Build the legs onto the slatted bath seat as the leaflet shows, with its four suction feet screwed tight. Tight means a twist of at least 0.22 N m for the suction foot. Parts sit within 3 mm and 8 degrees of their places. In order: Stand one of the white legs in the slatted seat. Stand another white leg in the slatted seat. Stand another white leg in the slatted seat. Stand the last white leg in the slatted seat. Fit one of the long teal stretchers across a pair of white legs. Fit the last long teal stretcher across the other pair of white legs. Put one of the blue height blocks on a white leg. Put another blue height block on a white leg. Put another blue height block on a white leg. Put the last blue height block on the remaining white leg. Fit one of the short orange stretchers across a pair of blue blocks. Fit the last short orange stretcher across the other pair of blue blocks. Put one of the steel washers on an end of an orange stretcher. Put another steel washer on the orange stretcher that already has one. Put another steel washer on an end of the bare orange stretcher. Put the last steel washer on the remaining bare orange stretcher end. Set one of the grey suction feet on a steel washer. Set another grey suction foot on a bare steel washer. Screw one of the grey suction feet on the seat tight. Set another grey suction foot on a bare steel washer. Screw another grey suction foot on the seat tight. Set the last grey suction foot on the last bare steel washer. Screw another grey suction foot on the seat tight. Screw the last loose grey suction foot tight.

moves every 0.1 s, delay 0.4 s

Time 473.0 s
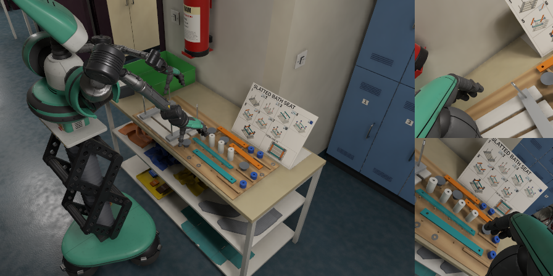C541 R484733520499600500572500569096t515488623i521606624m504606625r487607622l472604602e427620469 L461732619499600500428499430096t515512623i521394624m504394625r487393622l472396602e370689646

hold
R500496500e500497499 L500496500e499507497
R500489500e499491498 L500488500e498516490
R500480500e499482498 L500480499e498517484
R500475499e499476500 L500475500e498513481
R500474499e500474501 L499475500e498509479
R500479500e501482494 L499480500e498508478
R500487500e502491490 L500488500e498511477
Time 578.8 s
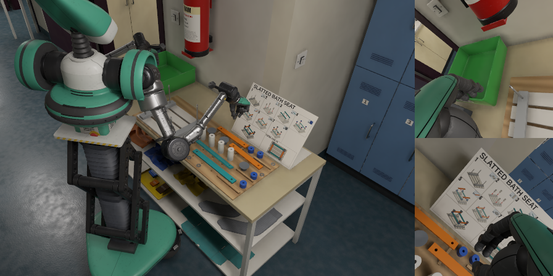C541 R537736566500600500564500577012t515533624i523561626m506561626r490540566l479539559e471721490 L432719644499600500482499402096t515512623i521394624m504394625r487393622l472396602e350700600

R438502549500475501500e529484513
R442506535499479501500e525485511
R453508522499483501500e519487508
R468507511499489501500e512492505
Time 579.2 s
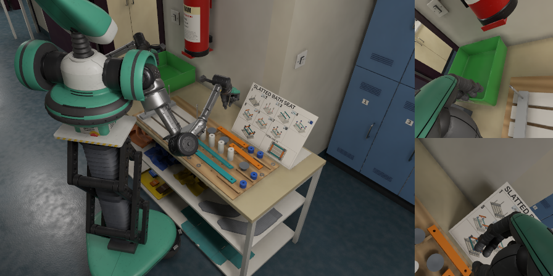C541 R524733587502600502543497590012t515533624i523561626m506561626r490540566l479539559e481718494 L432720644499600500482499402096t515512623i521394624m504394625r487393622l472396602e350700600

R484502504500494501500
R495501501500498501500
hold
hold
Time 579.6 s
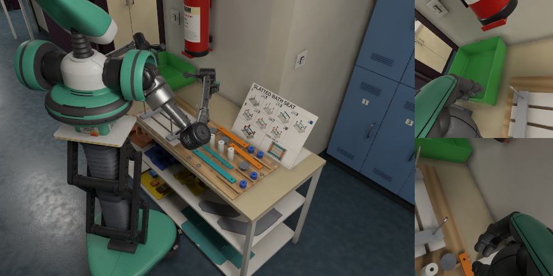C541 R500736604501600500512500599012t515533624i523561626m506561626r490540566l479539559e493711499 L432720644499600499482499402096t515512623i521394624m504394625r487393622l472396602e350700600

R500510499t500499500m500501500 L489500501
R500522499t500493500i500506500m500506500 L476500501
R500536498t500488500i500512500m500512500 L460500502e460499505
R500545498t500484500i500516500m500516500 L450499503e450497504
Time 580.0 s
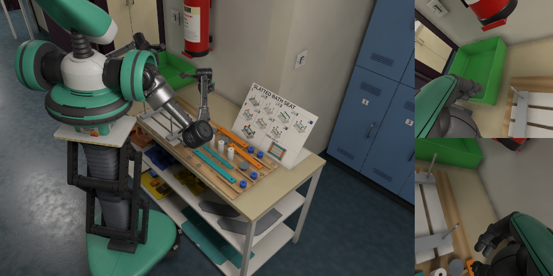C541 R498737604500600500509500600012t515533624i523561626m506561626r490540566l479539559e493711499 L432719644499600499482499402096t515512623i521394624m504394625r487393622l472396602e350700600

R499552498t500488500 L444499504e447500498
R500553498 L444500503e450503492
R500553497 L444500503
R501550497 L444500503
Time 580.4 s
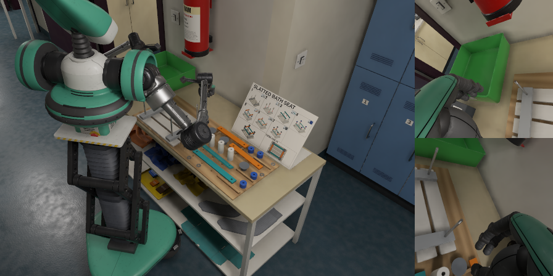C541 R498745604500600500509500600024t515527624i523566626m506567626r490540566l479539559e491712498 L423720645499600500482500402096t515512623i521394624m504394625r487393622l472396602e341701601

R500541498 L444500502
R500530499 L443500501
R500515499 L444500499
R500505499 L444501497e450486473
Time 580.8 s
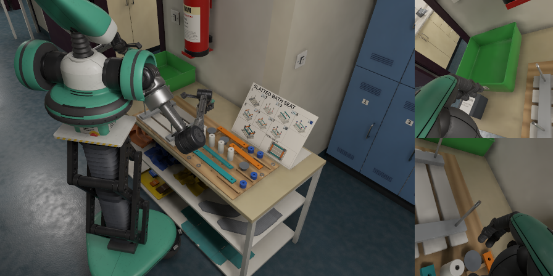C541 R498769603500600500509500600047t515516624i523578626m506578626r490540566l479539559e484717496 L398719647500600500482500402096t515512623i521394624m504394625r487393622l472396602e315701597

L444502494e450480469
L444502491
L445503488
L446504485
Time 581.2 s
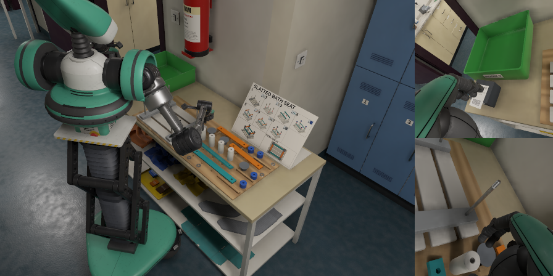C541 R498779603500600500510500600048t515515624i523578626m506578626r490540566l479539559e482718497 L375719647500600500482500402096t515512623i521394624m504394625r487393622l472396602e295698588

L449504483
L452504481
L453504480e480401463
L453504478e495399463
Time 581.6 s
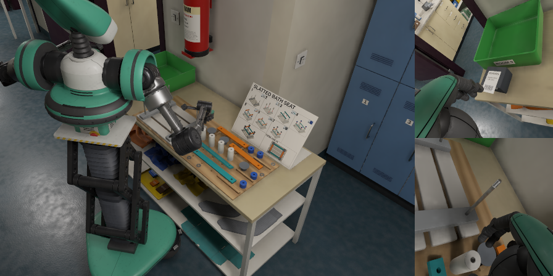C541 R498779603500600500510500600048t515515624i523578626m506578626r490540566l479539559e482718497 L355720644499600500482500402096t515512623i521394624m504394625r487393622l472396602e279690576

L451504477
L450505476
L457502479
L466502484
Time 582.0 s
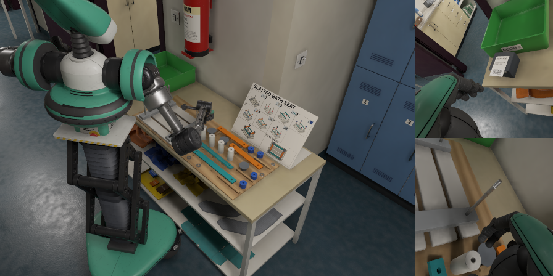C541 R498779603500600500510500600048t515515624i523578626m506578626r490540566l479539559e482718497 L335722637499600500481500402096t515512623i521394624m504394625r487393622l472396602e265659560

L480502491
L491501497499499500500
R500500501
hold
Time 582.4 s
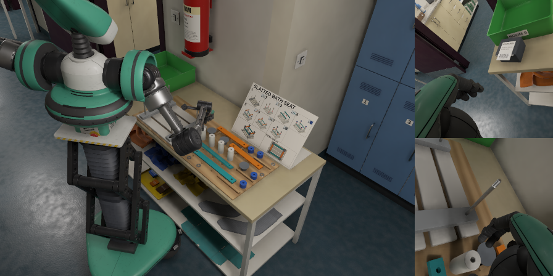C541 R498779603500600500510500600048t515515624i523578626m506578626r490540566l479539559e482718497 L316723628499600500482500402096t515512623i521394624m504394625r487393622l472396602e269630546

Rt500501500i500499500m500499500
R500507500
R500517501
R500522501500500499500
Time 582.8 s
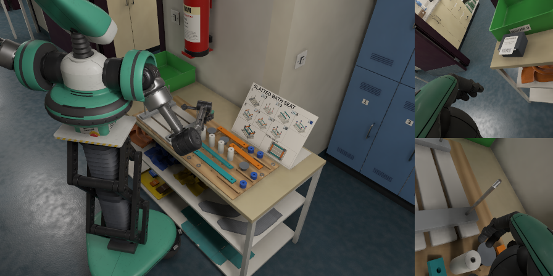C541 R498779603500600500510500600048t515515624i523578626m506578626r490540566l479539559e482718497 L310724625499600499483499402096t515512623i521394624m504394625r487393622l472396602e271626543

R500520501
R500513500
hold
hold
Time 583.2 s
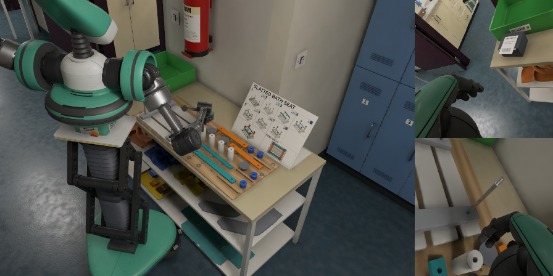C541 R498784603500600500510500600046t515516624i523577626m506578626r490540566l479539559e481720498 L310724625499600499483499401096t515512623i521394624m504394625r487393622l472396602e271626543

Rt500501500i500498500m500498500
Rt500507500i500492500m500493500
Rt500512500i500487500m500487500
Rt500511500i500487500m500487500
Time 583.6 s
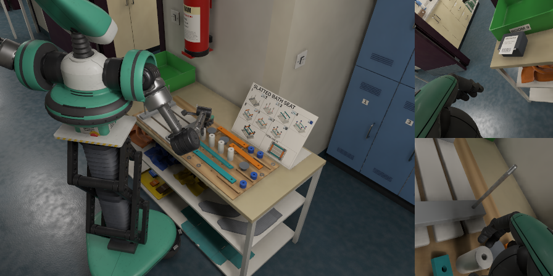C541 R498788603501600500510500600046t515516624i523577626m506577626r490540566l479539559e481720499 L310724625499600499483499402096t515512623i521394624m504394625r487393622l472396602e271626543

Rt500511500i500493499m500494499
Rt500500499i500497499
Rt501505498i500497498m500498498r500500499
Rt501509497i499494498m500495498r500500497l500500498
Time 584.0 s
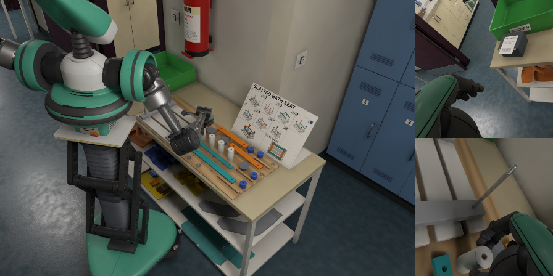C541 R498788603501600500510500600028t515524624i523567626m506568626r490540566l479539559e481720499 L310724625499600499483499402096t515512623i521394624m504394625r487393622l472396602e271626543

Ri499495499m500496499l501500497
R500493500r500500497
R500485500r500500497l501501497
R500477500r500500497
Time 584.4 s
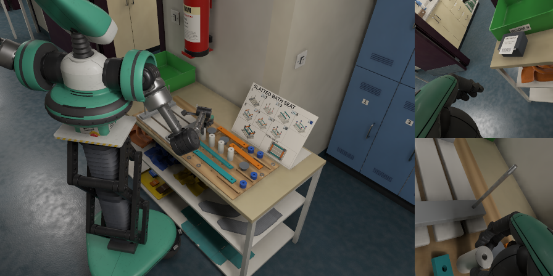C541 R498788603501600500510500600025t515525624i524565625m506565625r490540565l479539559e481720499 L310724625499600499483499402096t515512623i521394624m504394625r487393622l472396602e271626543

R500474500r500500497l500500498
R500481500r500500497l500500498
R500491500
Rr500501497l500501498
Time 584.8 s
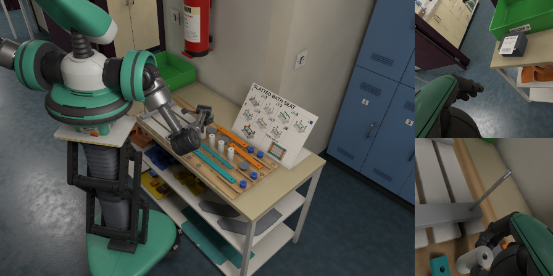C541 R498784603501600500510500600025t515525624i524565626m506565625r490540562l479539555e481720498 L311724625499600499483499402096t515512623i521394624m504394625r487393622l472396602e271626543

hold
hold
R500491500
R500479500t502509499r499501499l500501499
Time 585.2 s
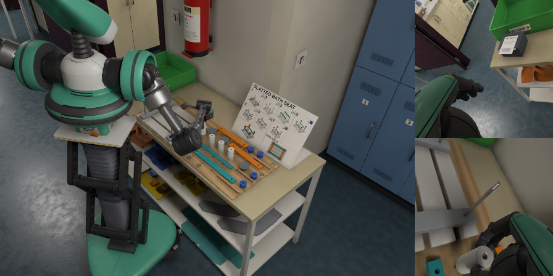C541 R498778603501600500510500600025t515525624i524565626m506565625r490540559l479540553e483718497 L310724625499600499483499402096t515512623i521394624m504394625r487393622l472396602e271626543

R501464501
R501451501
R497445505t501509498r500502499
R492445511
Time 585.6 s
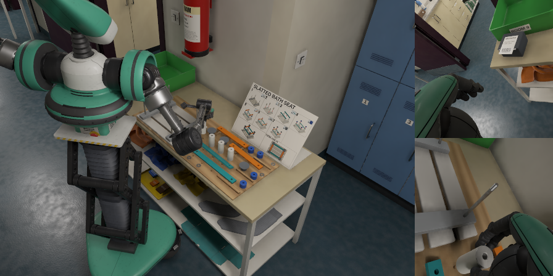C541 R498776603501600500510500600025t515525624i524565626m506565625r490541557l479540552e483718497 L311724625499600499483499402096t515512623i521394624m504394625r487393622l472396602e271626543

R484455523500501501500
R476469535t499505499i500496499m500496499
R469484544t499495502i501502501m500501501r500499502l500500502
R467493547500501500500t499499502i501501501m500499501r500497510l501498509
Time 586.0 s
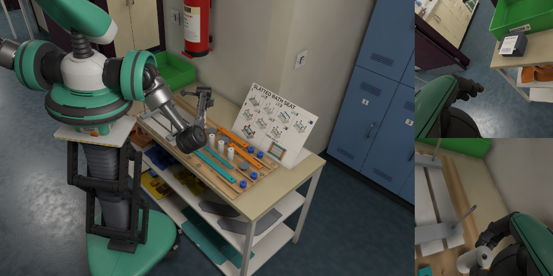C541 R497757604501600500510499600022t516527624i523562625m506565625r490542556l478541551e487715496 L310724625499600499483499402096t515512623i521394624m504394625r487393622l472396602e271626543

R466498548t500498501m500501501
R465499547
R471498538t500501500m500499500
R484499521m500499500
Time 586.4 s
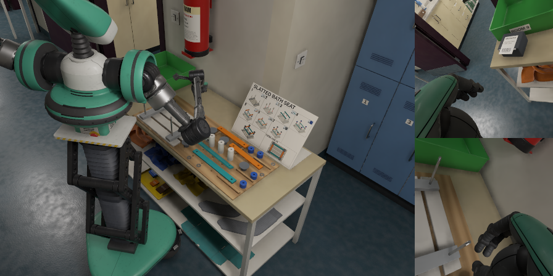C541 R487745619500600500511500599014t515532624i524560625m506561625r490542557l478541552e491716510 L310724625499600499483499401096t515512623i521394624m504394625r487393622l472396602e271626543

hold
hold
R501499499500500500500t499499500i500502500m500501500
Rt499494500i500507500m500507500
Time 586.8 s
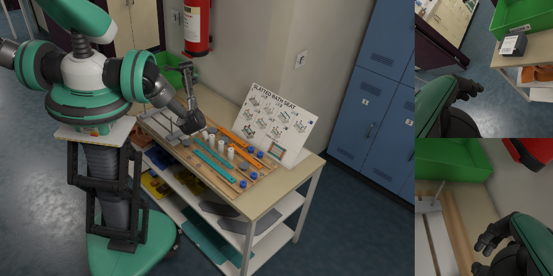C541 R475745636500600500512500599013t516532624i524560625m506561625r490540566l479539560e486720532 L310724625499600499483499402096t515512623i521394624m504394625r487393622l472396602e271626543

Rt500488500i500512500m500513500
Rt500487500i500512500m500513500
Ri500508500
R500500500t500496500
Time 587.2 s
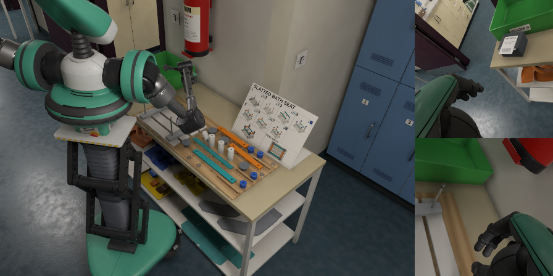C541 R475745636500600500512500599017t515531624i524563625m506562625r490540566l479539560e486720532 L311724625499600499483499401096t515512623i521394624m504394625r487393622l472396602e271626543

hold
hold
hold
hold
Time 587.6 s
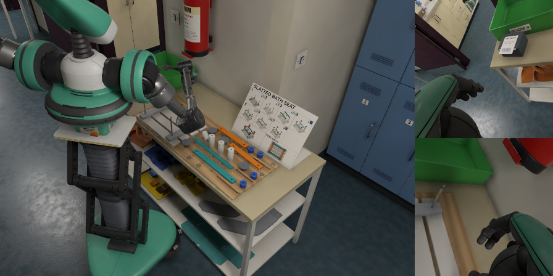C541 R475745636500600500512500599041t515519624i524574625m506575625r490540566l479539560e486720532 L310724625499600499483499401096t515512623i521394624m504394625r487393622l472396602e271626543

R506505492
R513511483
R522519471
R527523464
R531526460
R531526460500499500500
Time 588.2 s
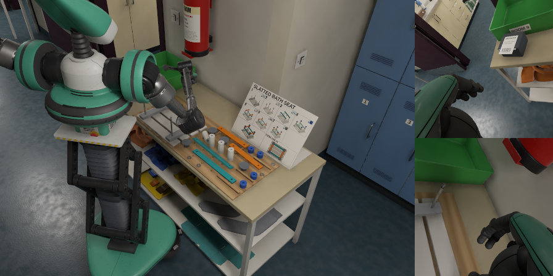C541 R477746635500600500512500599042t515518625i524575625m506575625r490540566l479539560e487720528 L310724625499600499483499402096t515512623i521394624m504394625r487393622l472396602e271626543

R531526460
R530526460
R530526460
R531526460
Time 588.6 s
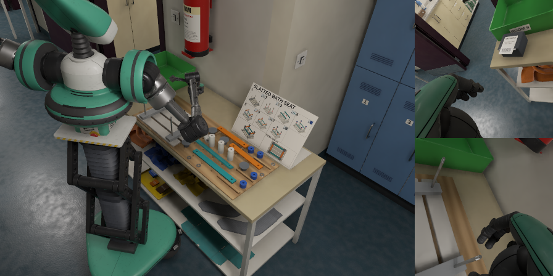C541 R486754622500600500511500599042t515518625i524575625m506575625r490540566l479539560e489718514 L311724625499600499483499402096t515512623i521394624m504394625r487393622l472396602e271626543

R531526460
R529526462500499500500
R522525472
R514522483
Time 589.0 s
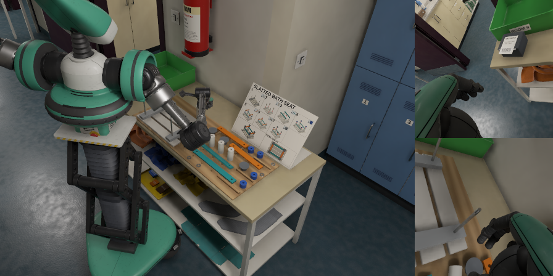C541 R499766604500600501510499599042t515518625i524575625m506575625r490540566l479539560e491711494 L310724625499600499483499402096t515512623i521394624m504394625r487393622l472396602e271626543

R506514492
hold
hold
hold
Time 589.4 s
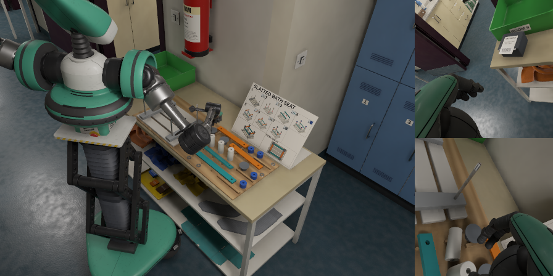C541 R510777590500600501509499600042t515518625i524575625m506575625r490540566l479539560e490707487 L310724625499600499483499401096t515512623i521394624m504394625r487393622l472396602e271626543

R498510501500500499500
R497520502
R497523501
R499518501
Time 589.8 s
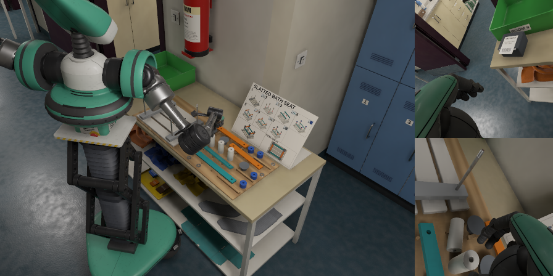C541 R510779589500600500510500600042t515518625i524575625m506575625r490540566l479539560e490707487 L310724625499600499483499402096t515512623i521394624m504394625r487393622l472396602e271626543

R500510500
hold
hold
Rt500504500i500497500m500497500
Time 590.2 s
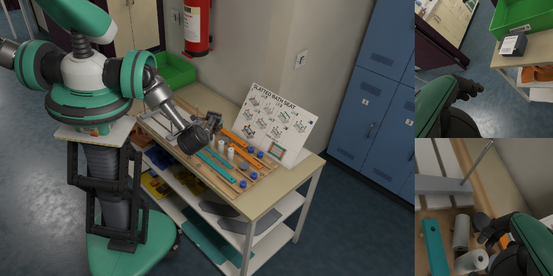C541 R510787590501600500510500600042t515518625i524575625m506575625r490540566l479539560e489710489 L311724625499600499483499402096t515512623i521394624m504394625r487393622l472396602e271626543

R500500500t500510500i500491500m500492500
Rt500513500i500488500m500488500
Rt500511500i500489500m500488500
Rt500503499i499499499m500499499l500500499
Rt501509497i499500499m500499498r500500498l500500498
